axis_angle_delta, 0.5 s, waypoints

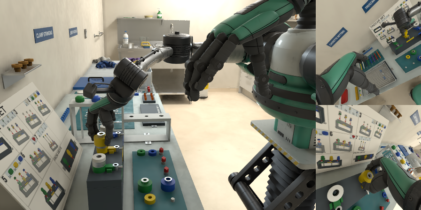R 554 -19 159, 1 1 -100, 66 -75 0, 35, tips 15 22 124, 24 72 125, 6 72 125, -10 42 59, -22 41 53. L 324 276 378, 0 0 -100, -100 0 0, 96, tips 15 12 123, 21 -106 124, 4 -106 125, -13 -107 122, -28 -104 102. Base. Camera 476 653 483, -11 -94 -32, -99 11 2

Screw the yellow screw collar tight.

right position: -0.1 0.1 0.0; rotation: 0.00 0.02 -1.00 36.6; gripper: 2.1; thumb: 0.1 0.4 0.0; index: 0.0 -0.2 -0.1; middle: 0.0 -0.1 -0.1; ring: 0.0 0.0 -0.1; little: 0.1 -0.1 0.0
left position: 0.0 0.0 0.0; rotation: 0.39 -0.91 -0.14 0.2
base: 0.0 0.1 0.0
